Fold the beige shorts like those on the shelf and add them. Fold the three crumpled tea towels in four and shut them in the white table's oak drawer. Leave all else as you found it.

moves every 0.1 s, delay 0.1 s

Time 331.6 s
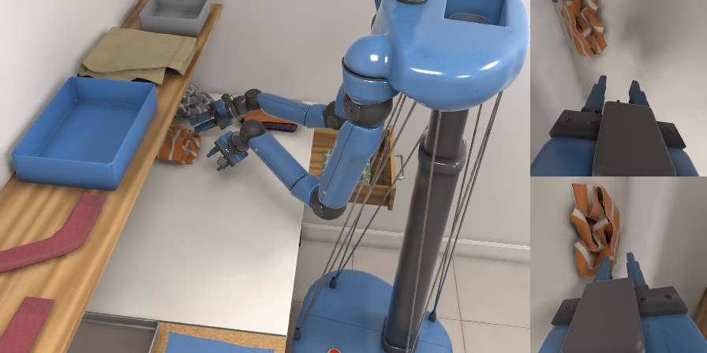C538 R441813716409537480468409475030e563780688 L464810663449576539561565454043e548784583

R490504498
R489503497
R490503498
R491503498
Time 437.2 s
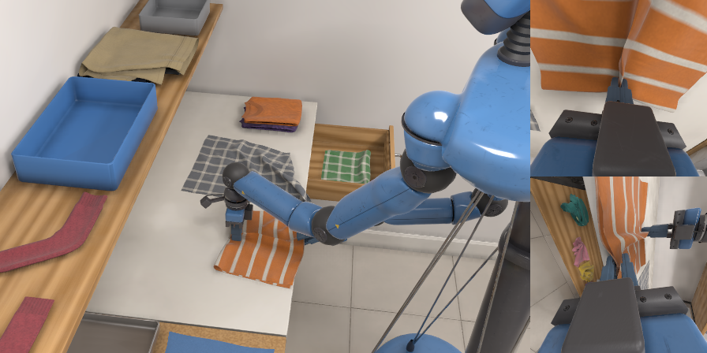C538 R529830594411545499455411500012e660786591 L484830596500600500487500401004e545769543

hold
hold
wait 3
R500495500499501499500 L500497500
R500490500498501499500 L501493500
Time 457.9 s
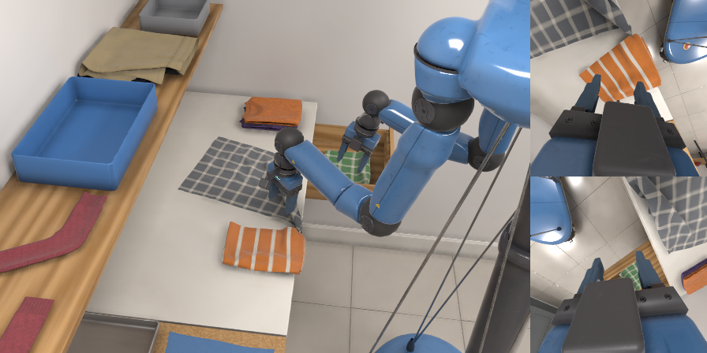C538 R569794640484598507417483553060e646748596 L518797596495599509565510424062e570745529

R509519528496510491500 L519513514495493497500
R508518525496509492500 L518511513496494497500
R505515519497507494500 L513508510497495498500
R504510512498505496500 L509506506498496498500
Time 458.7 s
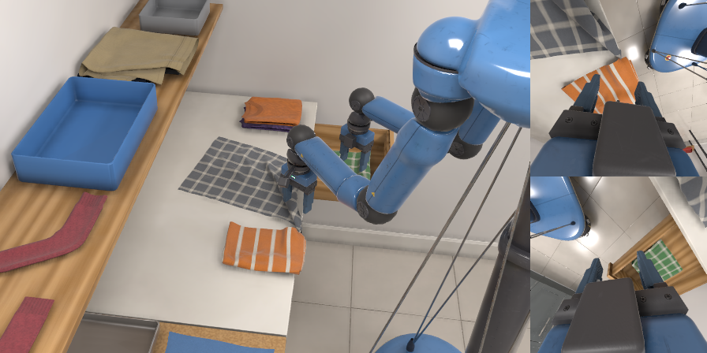C538 R574804654500600500427500568064e637747604 L528804603500600500574500433065e569744535

hold
hold
hold
B501499501
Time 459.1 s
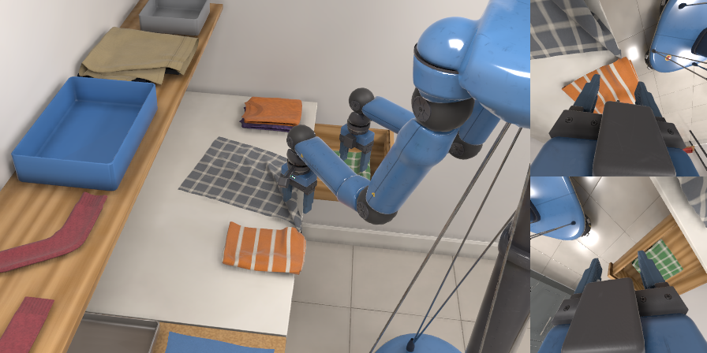C538 R574804653500600500427500568067e637747604 L528804603500600500574500433065e569744535

B504496504
B509492508
B514488512
B519485515
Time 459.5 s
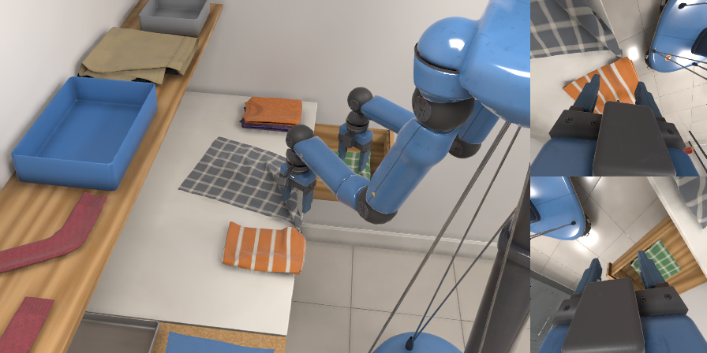C538 R572804654500600500426500567067e636747607 L527804603500600501575500434065e569744536

B523482519
B527479523
B530476525
B532474527
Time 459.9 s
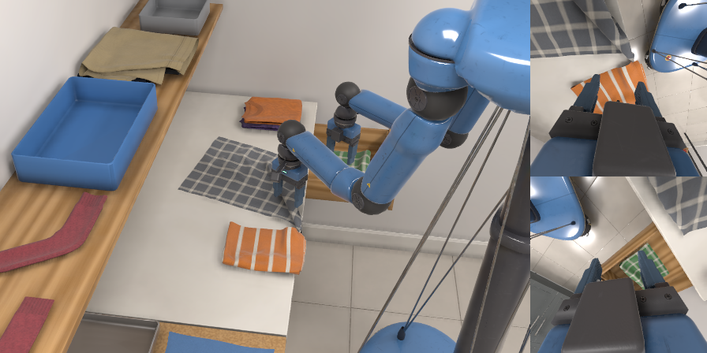C538 R563804663500600500422500563067e630747619 L520804610500600500578500438065e566744545

B534472529
B536471531
B537470531
B537471531
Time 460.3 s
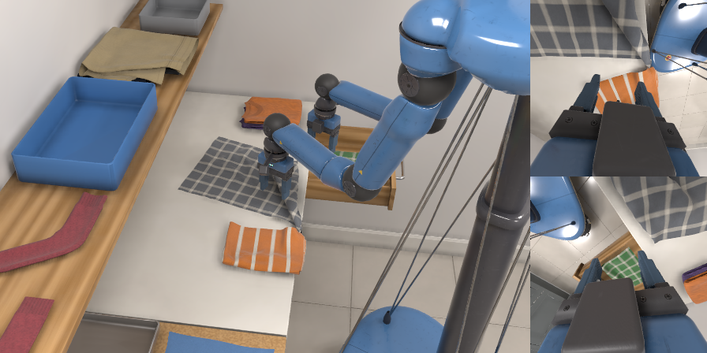C538 R546804677500600500416500555067e615747642 L509804619500600500584500446065e560744561

B536471531
B535472530
B533473529
B531475527
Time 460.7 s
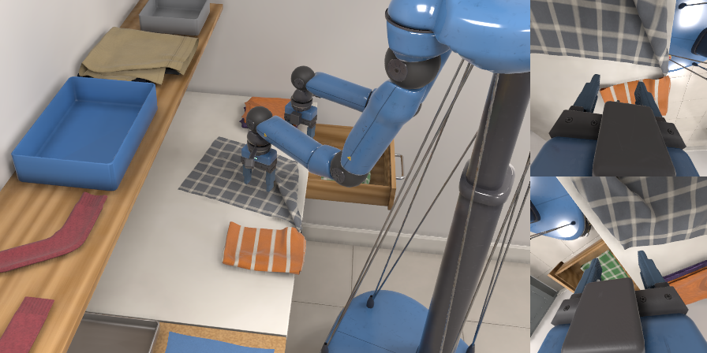C538 R530804687500600500412500548067e604747655 L498804626500600500588500453065e556744571

B528477524
B525480521
B521483518
B516487514
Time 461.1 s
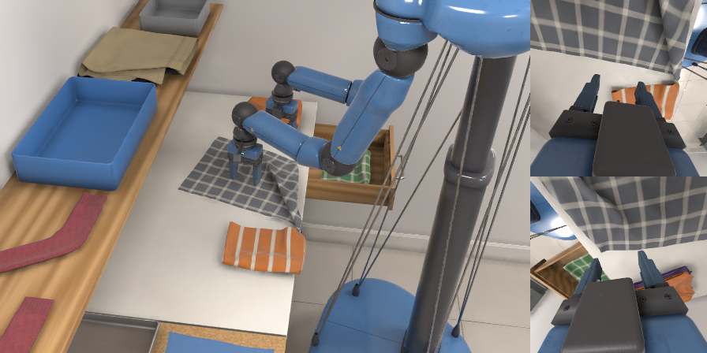C538 R516804694500600500409500541067e592747668 L488804632500600500592500460065e550744580

B511490510
B507494506
hold
hold
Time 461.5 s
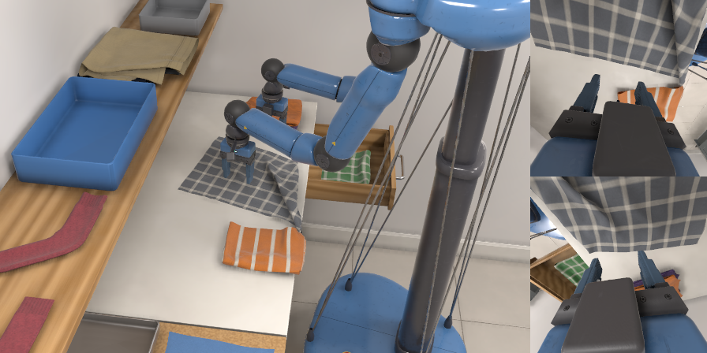C538 R509804697500600500407500538067e586747674 L484804634500600500593500463065e547744585

L501500499
R500503501 L501504501
R499508504500501500497 L501508503
R499514506500502500500 L501513505500501500500
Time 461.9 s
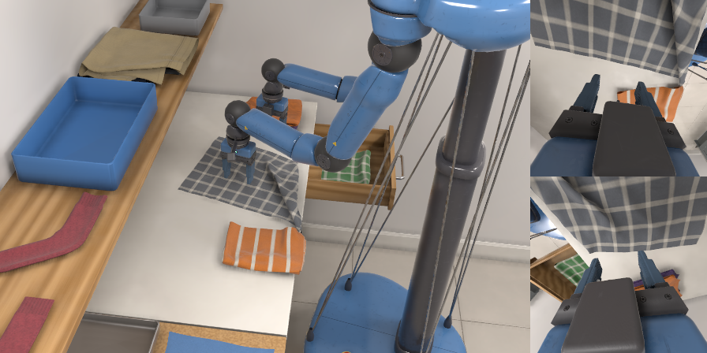C538 R510804697500600500407500538067e586746674 L484805634500600500593500463065e547744585

R499519507500502500500 L502518507500502500500
R500521507500502500500 L502521507
R500522506500503500500 L502523505500501500497
R500523505 L502523504500501500497
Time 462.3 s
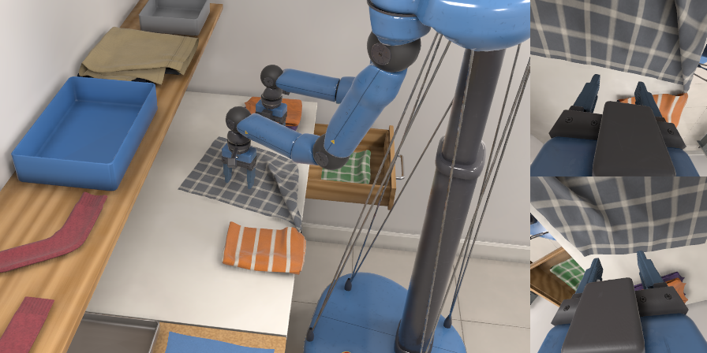C538 R509812700500600500409501541064e585746675 L485812637500600500592500462065e546743586

R500523504501502501500 L501523503500502500500
R500523502501503501497 L501523502
R500523501500502500500 L501523502
R499521501500501500500 L500522501500501501500
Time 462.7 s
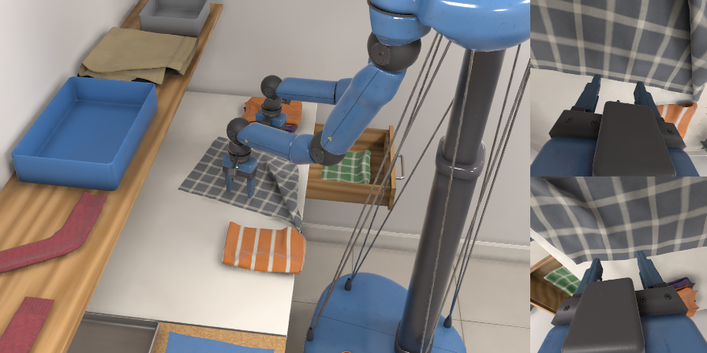C538 R509824702500600500411500545064e582745676 L486824638500600500591500460062e543741589

R499519500 L500520500
R500516500 L501515500
R500511500 L500510500
hold
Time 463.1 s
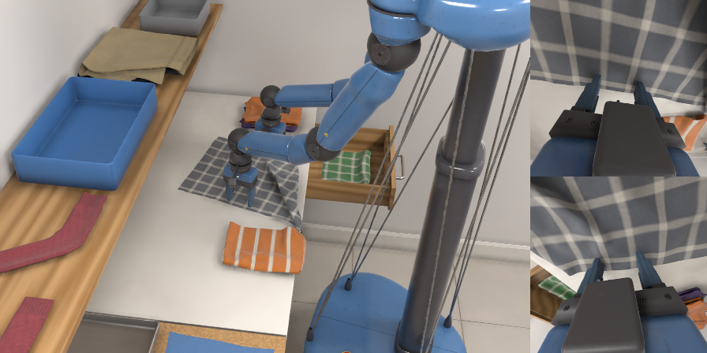C538 R509832702500600500411500545061e579744677 L486832638500600500591500459062e541740592

hold
hold
R502502499500500500492 L501502499500500500490
R504502498500500500490 L503502498500500500490
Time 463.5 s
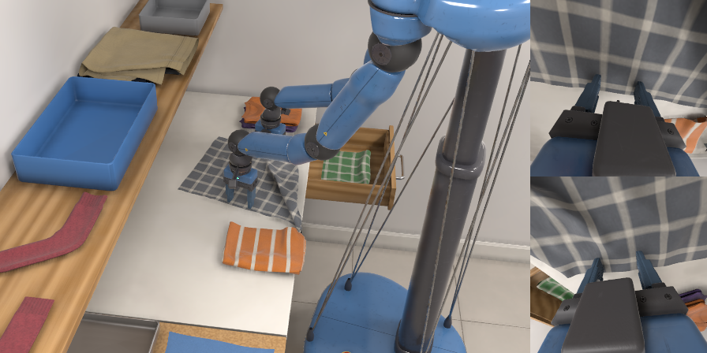C538 R509832702500600500411500545061e579744677 L485832638500600500591500459062e541740592

R505502498 L504502498500500500490
R504502498 L504502498
R503502498500500500490 L504502498
R503502498500500500490 L503502498500500500490
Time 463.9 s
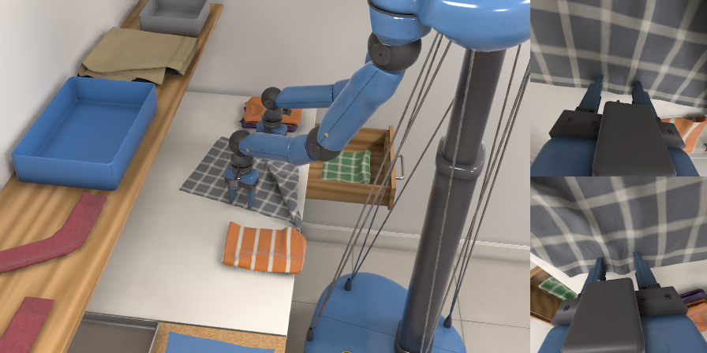C538 R510832702500600500411500545051e580745677 L487832638500600500591500459052e542740591

R504502498500500500490 L503502498500500499490
R504502499500500500490 L503502499500500500490
R504502499 L504502498
R504502498500500500492 L504502498500500500490
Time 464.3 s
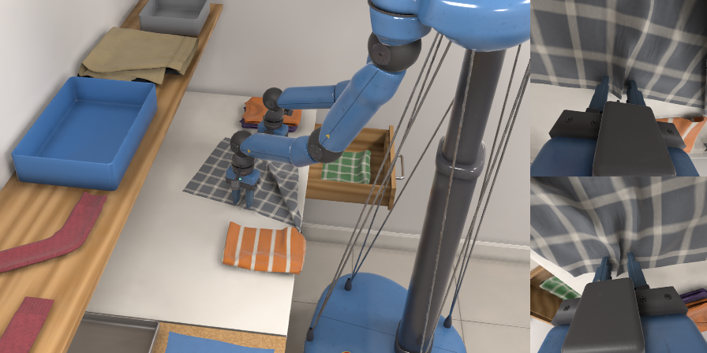C538 R511832701500600500411500545031e582745676 L488832637500600500591500459032e543741590

R504502498 L504502498500500499490
R503502498499500500495 L503502498500500499497
R504502498 L503502498
R504502499500500500494 L504502498500500500492
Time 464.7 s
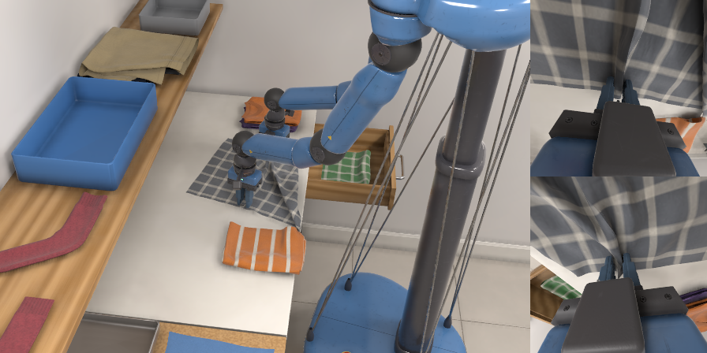C538 R512832700500600500411500545018e584746676 L489832637500600500591500459019e545742589

R504502498 L504502498
R504502498 L504502498
L503502498
hold
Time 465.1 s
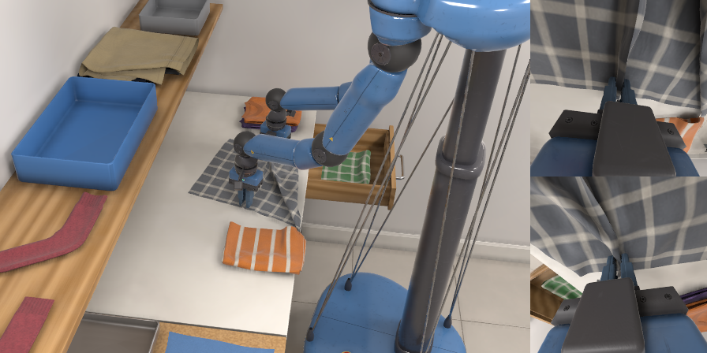C538 R513832700500600500411500545013e585746675 L490832636499600500591501459013e546742588

hold
R501502499500500500494 L501502499500499499494
R502502499500500500494 L501502499500499499494
R502502500500500500494 L501502499500500500494
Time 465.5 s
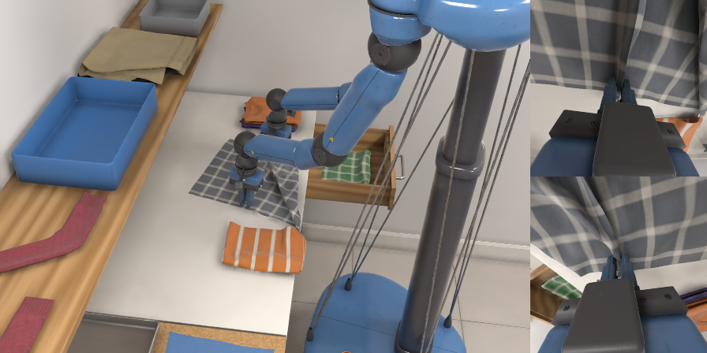C538 R514832700499600501411499545012e585746675 L490832636500600500591500459013e546742588

R501502500
L501502499500500500494
L501502499500500499495
L501502499500500499495
